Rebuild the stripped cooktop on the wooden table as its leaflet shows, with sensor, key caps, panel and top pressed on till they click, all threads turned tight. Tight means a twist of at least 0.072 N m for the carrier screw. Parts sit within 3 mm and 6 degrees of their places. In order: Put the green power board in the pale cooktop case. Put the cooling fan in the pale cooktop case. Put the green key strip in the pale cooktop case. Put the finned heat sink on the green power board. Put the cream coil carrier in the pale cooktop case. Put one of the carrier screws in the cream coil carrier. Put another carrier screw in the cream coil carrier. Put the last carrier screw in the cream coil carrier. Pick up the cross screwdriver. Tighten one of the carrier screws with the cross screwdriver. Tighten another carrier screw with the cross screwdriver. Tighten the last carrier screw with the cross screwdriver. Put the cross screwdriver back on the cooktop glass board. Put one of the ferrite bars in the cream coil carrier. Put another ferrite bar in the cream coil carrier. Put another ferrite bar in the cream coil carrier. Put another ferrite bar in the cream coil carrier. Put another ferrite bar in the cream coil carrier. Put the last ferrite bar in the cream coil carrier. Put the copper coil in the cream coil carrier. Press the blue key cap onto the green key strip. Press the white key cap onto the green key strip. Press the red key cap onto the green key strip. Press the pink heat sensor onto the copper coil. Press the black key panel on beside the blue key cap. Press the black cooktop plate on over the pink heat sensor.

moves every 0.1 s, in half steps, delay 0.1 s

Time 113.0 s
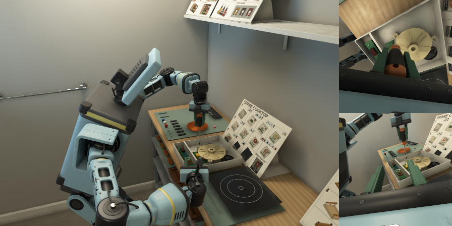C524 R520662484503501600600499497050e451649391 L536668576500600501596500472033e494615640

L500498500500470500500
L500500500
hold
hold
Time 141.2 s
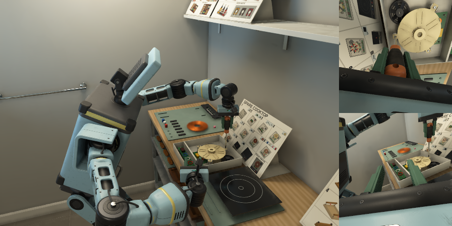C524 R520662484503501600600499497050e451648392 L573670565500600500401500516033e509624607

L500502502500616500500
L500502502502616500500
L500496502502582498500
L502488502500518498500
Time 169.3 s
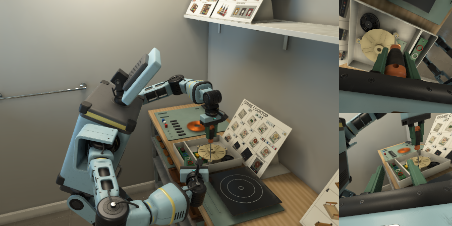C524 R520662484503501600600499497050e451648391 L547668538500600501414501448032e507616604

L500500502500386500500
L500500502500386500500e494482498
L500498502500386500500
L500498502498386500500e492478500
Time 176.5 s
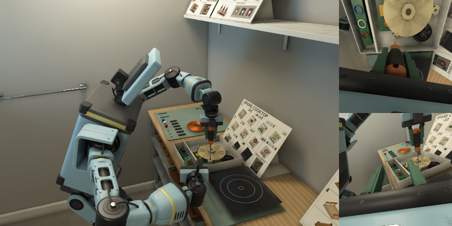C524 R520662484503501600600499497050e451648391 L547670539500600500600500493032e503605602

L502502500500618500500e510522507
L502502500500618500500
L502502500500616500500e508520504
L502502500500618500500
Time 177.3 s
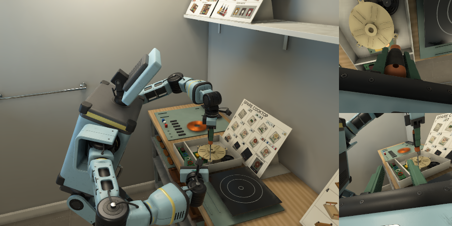C524 R520662484503501600600499497050e451648391 L547670539500600500472500404032e507614604

L500502500502618500500
L500502500502618500500e504514498
L498502500502616500500
L498502502502618498500e504514502
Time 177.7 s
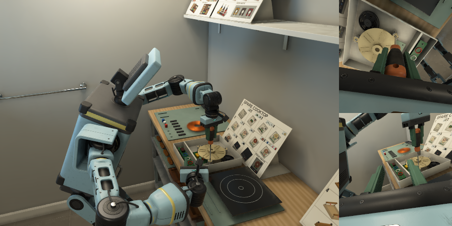C524 R520662484503501600600499497050e451649391 L547670538500600500408500461032e508618604

L498502502500618498500
L500502502502618500500e502510500
L500502502502616500500
L500502502502616498500e502508502
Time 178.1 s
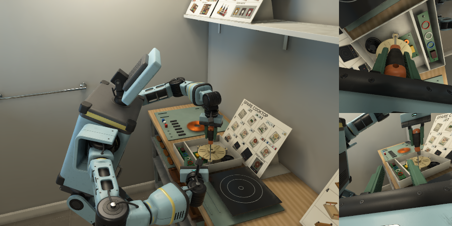C524 R520662484503501600600499497050e451649391 L547670538500600500413500549032e508621605

L500502502502618498500
L500502502502616498500e502508500
L500500502500606498500
L502492502500550500500
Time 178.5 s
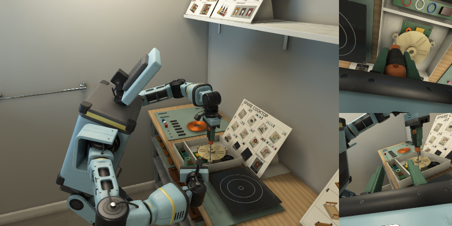C524 R520662484503501600600499497050e451648391 L546670538500600500483500599032e509623605

L502484500500486500500
L500486500502432498500e498484496
L498496498500402500500e498484498
L500500498500390500500
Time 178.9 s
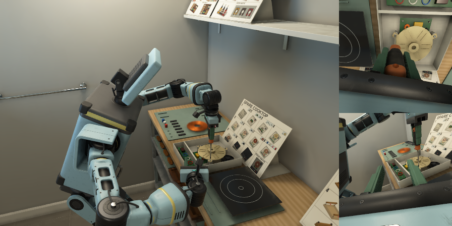C524 R520662484503501600600499497050e451648391 L547668539500600501481499598032e509622605

L502500498500388500500e496486496
L502500498500388500500
L500498498500386500500e496488498
L500500500500386500500
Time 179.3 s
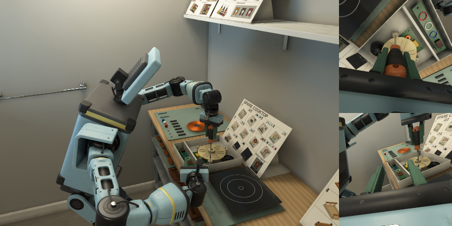C524 R520662484503501600600499497050e451648392 L547668538500600501414500551032e508619605

L502498500500386500500e494484500
L502496500500388500500
L500500500500386500500e494484500
L502500502500388500500
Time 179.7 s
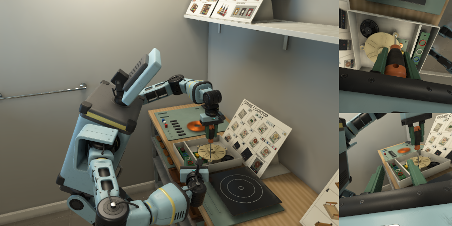C524 R520662484503501600600499497050e451649391 L547668538500600501406500467032e507616604

L502500502498386500500e496486500
L500502502498388500500
L500498502500386500500e492480500
L500498502500386500500
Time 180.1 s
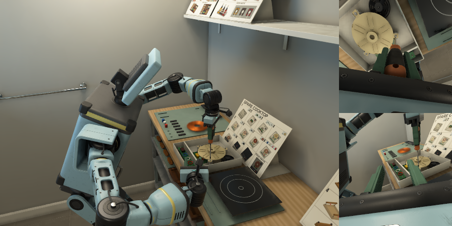C524 R520662484503501600600499497050e451649391 L547668539500600500464500407032e506614604

L498500502500388500500e494480494
L500500502500388500500
L500498500500388500500e492482496
L498498500500386500500
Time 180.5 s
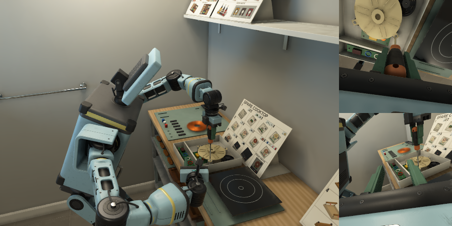C524 R520662484503501600600499497050e451648391 L547668539500600501547501412032e505609603

L498500500500386500500e490478493
L498500500500388500500
L498500500500396500500e488476491
L498500500500436500500
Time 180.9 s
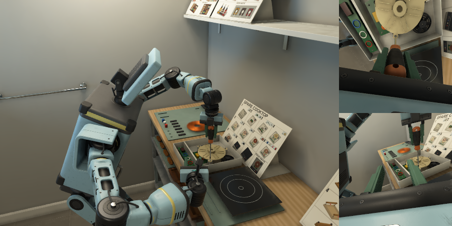C524 R520662484503501600600499497050e451648391 L547668539500600501598501480032e503605601

L498498500500478500500
hold
hold
L502510500
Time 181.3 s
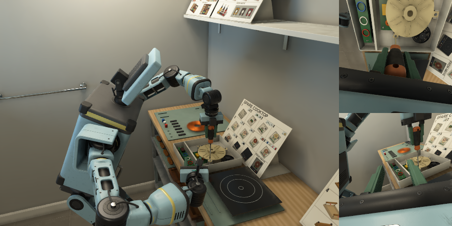C524 R520662484503501600600499497050e451648391 L547668539500600501600500509032e502603601

L502518500500508500500
L502514500500550500500
L502504500500594500500
L502504500500612500500e509524511
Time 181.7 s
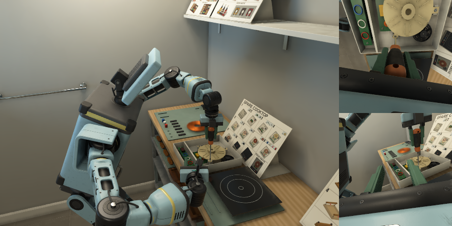C524 R520662484503501600600499497050e451648391 L547670539500600501600500492032e503605601

L502504500500618500500e506516508
L502504500500618500500
L502504500500618500500
L502504500500616502500e508522504
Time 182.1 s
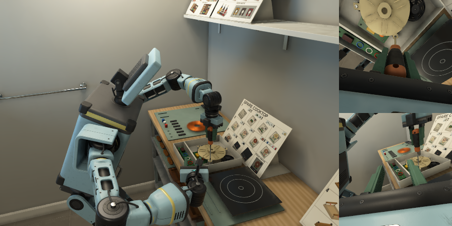C524 R520662484503501600600499497050e451648391 L547670539500600501558500418032e505609603

L502504500500618500500
L500504500500618500500e506518504
L500504500500618500500
L500504500500618500500e506516502
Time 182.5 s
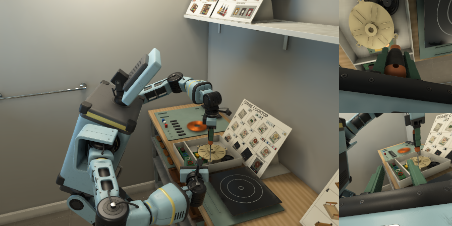C524 R520662484503501600600499497050e451649391 L547670539500600500473500404032e506614604

L500502500502618500500
L500502500502618500500
L500502500500618500500e504516502
L500502502500616500500
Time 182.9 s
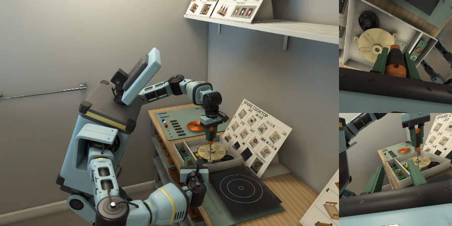C524 R520662484503501600600499497050e451648392 L547670538500600500407500462032e508618604

L498502502500616498500e504510502
L498502502500618498500
L500502502502618498500e502512502
L500502502502616500500
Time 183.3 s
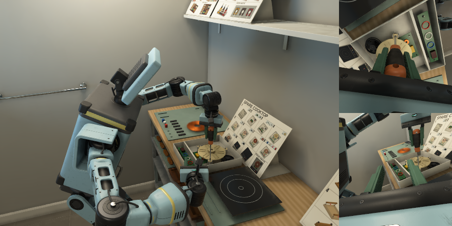C524 R520661484503501600600499497050e451648392 L547670538500600500413500549032e508620605

L500502502502616498500e502508502
L502502504500618498500
L502500504500606500500
L502494502500548500500e500494498
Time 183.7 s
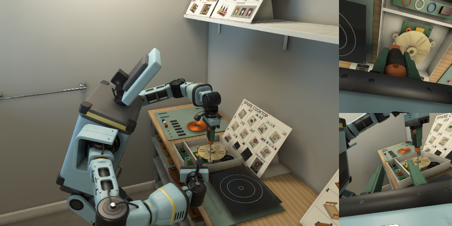C524 R520661484503501600600499497050e451648391 L546670539500600500484500599032e509623605

L502486500502484498500
L500486500502432498500
L498494498500402500500
L500500498500390500500e496488498
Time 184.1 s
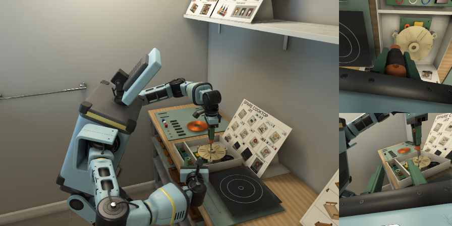C524 R520662484503501600600499497050e451648391 L547668539500600501482499598032e509621605

L502500498500386500500
L502498498500388500500
L500498498500388500500e496486498
L500500500500386500500
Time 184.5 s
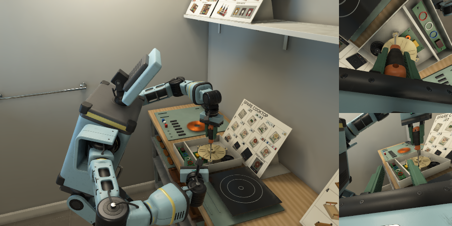C524 R520662484503501600600499497050e451649391 L547668538500600501414500551032e508620604

L502500500500386500500e494484500
L502504500500388500500
L502496500500386500500e494484500
L502496502498386500500
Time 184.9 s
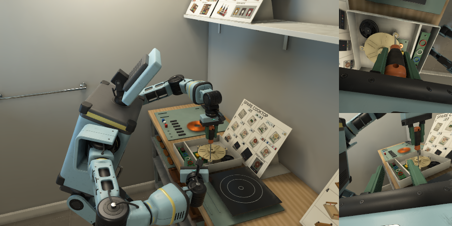C524 R520662484503501600600499497050e451649391 L547669538500600501405500467032e507617604

L500500502498386500500e494482502
L500502502500388500500
L500498500500388500500
L500498502500386500500e494482496
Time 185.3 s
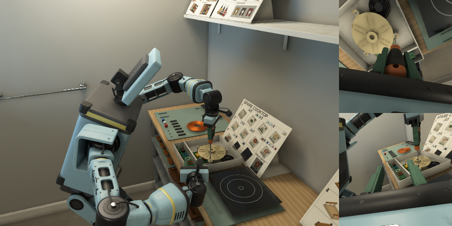C524 R520662484503501600600499497050e451649391 L548668539500600500464500407032e506613604

L500500502500388500500
L498498502500388500500e492478494
L498500502500386500500
L498498500500386500500e490478495
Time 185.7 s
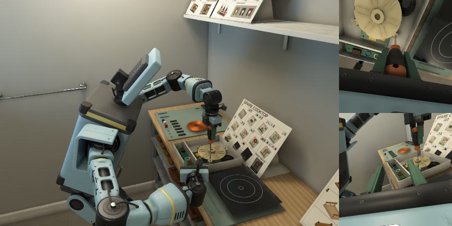C524 R520662484503501600600499497050e451649391 L547668539500600501548501412032e505609603

L498500500500386500500
L500500500500388500500e488476491
L498502500500396500500
L498498500500434498500
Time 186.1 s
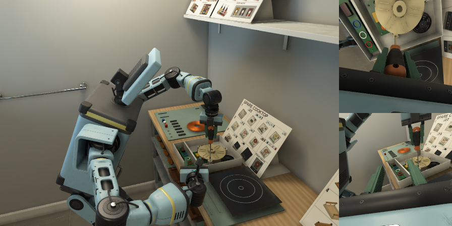C524 R520662484503501600600499497050e451649391 L547668539500600501598501479032e503604601

L500498500500476500500
hold
hold
L498510500
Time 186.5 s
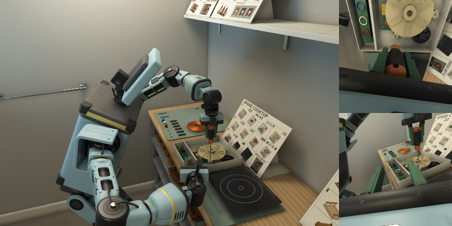C524 R520662484503501600600499497050e451649391 L547668539500600501600500509032e502603600

L498518500500508500500
L500514500500550500500
L502506500500594500500e508518508
L502504500500614500500
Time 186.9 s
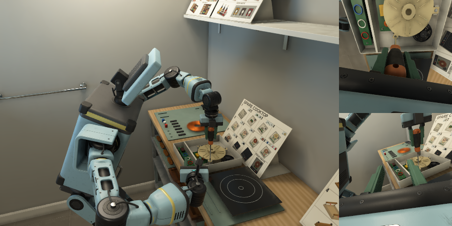C524 R520662484503501600600499497050e451649391 L547670539500600501600500493032e503605601

L502504500500618500500
L502504500500618502500e510524507
L502504500500616502500
L502504500500618500500e508520504
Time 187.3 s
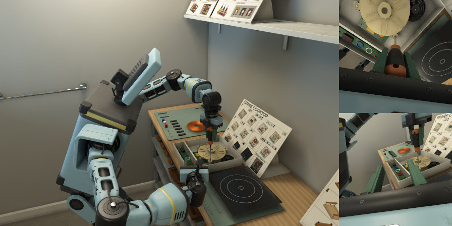C524 R520662484503501600600499497050e451649391 L547670539500600501558500419032e505609603

L502504500500618500500
L502504500500616500500e508520502
L500504500500618500500
L500504500500618500500e506516502
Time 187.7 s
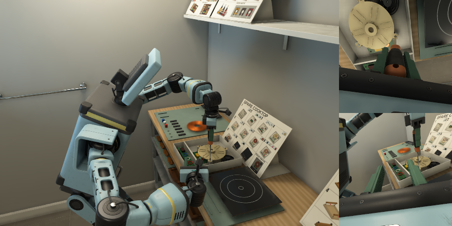C524 R520662484503501600600499497050e451649391 L547670539500600500474500404032e506613604

L500504500502618500500
L500504500502618500500
L500504500500618500500e504512502
L500504502500618500500
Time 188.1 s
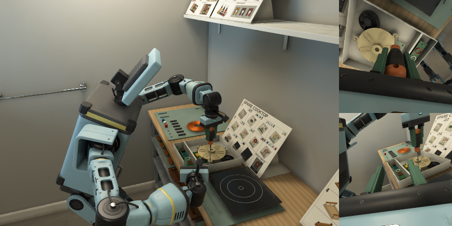C524 R520662484503501600600499497050e451649391 L547670538500600501408500460032e508617604

L500504502500618500500
L500504502502618500500e502512502
L500504502502610498500
L500504502500568498500
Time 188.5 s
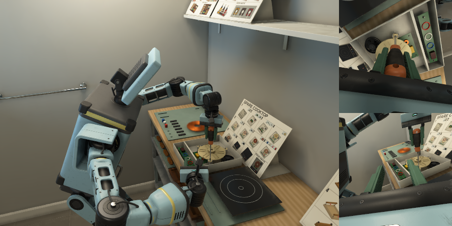C524 R520662484503501600600499497050e451648392 L547670538499600500411500547032e508620605

L502504502500524500500
L502504500
hold
L500504500502508498500
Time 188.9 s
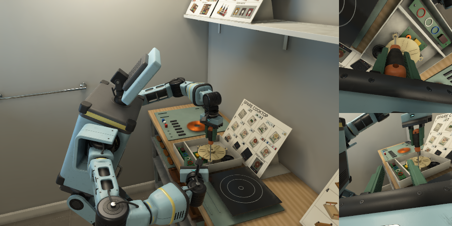C524 R520662484503501600600499497050e451648392 L547670538499600500429500570032e509621605

L500504502500540498500
L500504502500574500500
L502504502500590500500e502506500
L500504502500594498500
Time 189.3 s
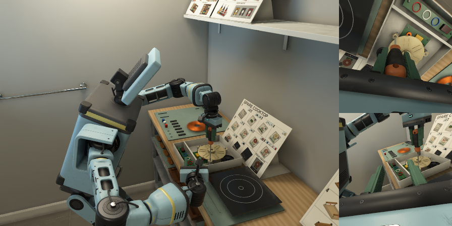C524 R520662484503501600600499497050e451648391 L547670538500600500451500587032e509622605

L500504502500596498500
L502504502500590498500
L502504500500556500500e500504502
L502504500500524500500
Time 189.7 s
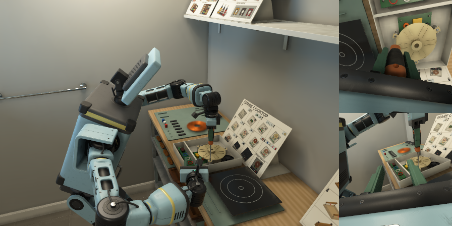C524 R520662484503501600600499497050e451648391 L546670539500600500516500599032e509624605

hold
hold
L500504500500486498500
L500502500500470498500
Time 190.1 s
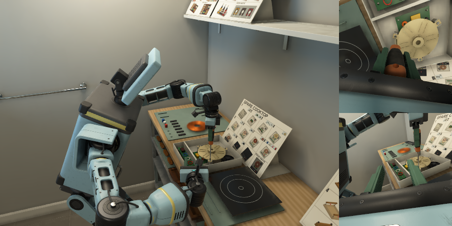C524 R520662484503501600600499497050e451648391 L547670539499600500524500597032e509624605

L502490500500476500500
R502500504 L500478500500482500500
R501500524e502500498 L488472493500454500500e494474498
R501500546e522510509 L473472488500420500500e490466495
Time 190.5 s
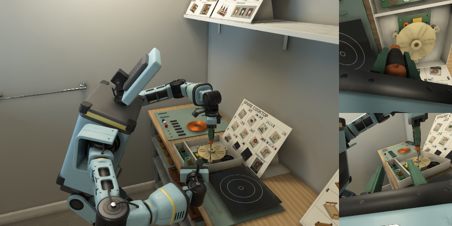C524 R520662485503501600600499497050e451648392 L547668539500600500507500600032e509623605

R503500558e531512514 L457474484500408500500e490462501
R502500566 L443476477500408500500e488462501
R502502566 L435480476500410502500e488466501
R502500566 L435478474498410502500e488466497
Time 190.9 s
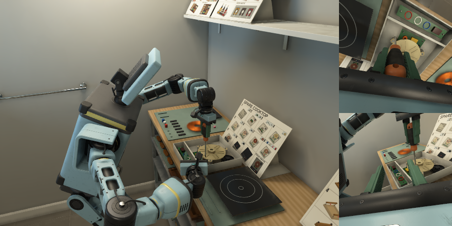C524 R521662497503500600600499497050e458651394 L538663535500600500445500583032e507615605

R502500570 L437478476498406500500e486462495
R502502572 L447482481500404500500e484462493
R502502572 L459486486500410502500e484466493
R504500564 L478494491498446502500
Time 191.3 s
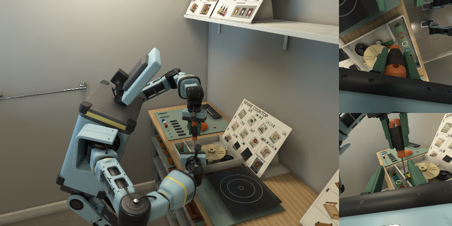C524 R521662513503500600600499497050e468653400 L524658530501600500404501527032e503606604

R503500554
R503500544
R502500538 L500498500500500500500
R500500534
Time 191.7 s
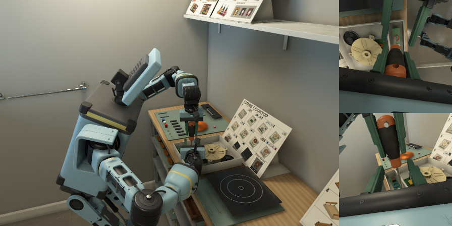C524 R522662526503500600600499497050e476655406 L522658529500600499400500504032e502604604

R500502530
R501502518
hold
hold
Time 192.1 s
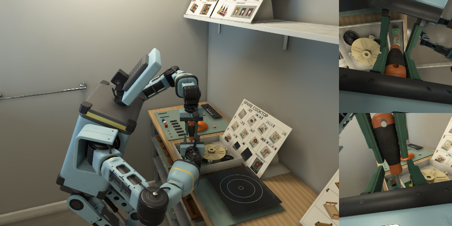C524 R522662532503500600600499497050e480656410 L521657529501600499400501503032e502604604

R500500500500500500460
R500500500500500500460
R500500500500500500460
R500498500500500500472
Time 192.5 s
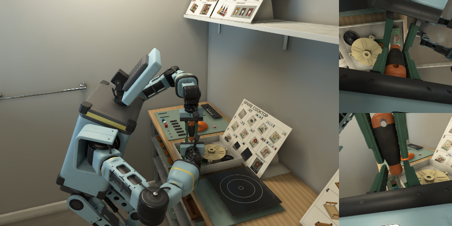C524 R522662532503500600600499497028e480656410 L521657529501600499400501504032e502604604

hold
hold
R500500500
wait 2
L500500500500500500534
hold
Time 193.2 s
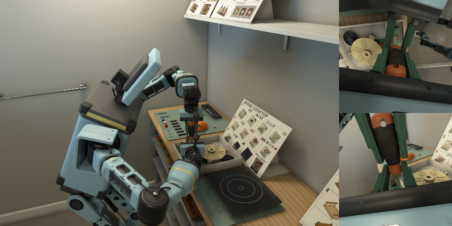C524 R522662532503500600600499497026e480656410 L521657529500600499400500504032e502604604

hold
hold
hold
hold
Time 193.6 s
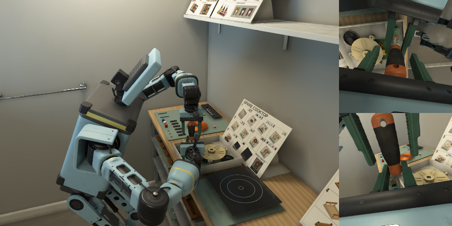C524 R522662532503500600600499497026e480656410 L521657529500600499400500504066e502604604

L500494500
L500470500
L500454508500496500500
L495482544502478500500
L491518580500460500500e484494577
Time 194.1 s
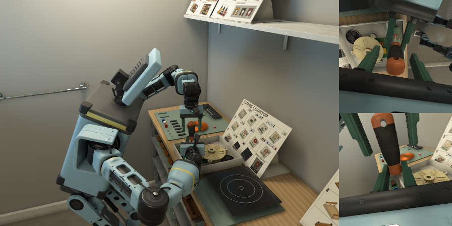C524 R522662532503500600600499497026e480656410 L521652529501600499400501502066e501602604

R500500502 L490536598500452500500e479500593
L490540602500448502500e475508595
L490544600500448502500e471516594
R500500496498500500500 L490542600500450500500e465518592
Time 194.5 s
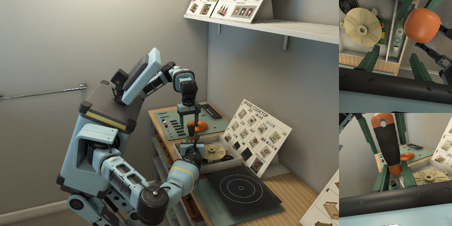C524 R522662532503500600600499497026e480656410 L519658549501600499405500468066e497602623

R505502486486498497500 L490540600502450500500e461520588
R510504473472496496500 L490540600502450502500e457522582
R514508459460494496500 L490540598500450502500e451526581
R517514451450492495500 L490542598500450500500e447530577
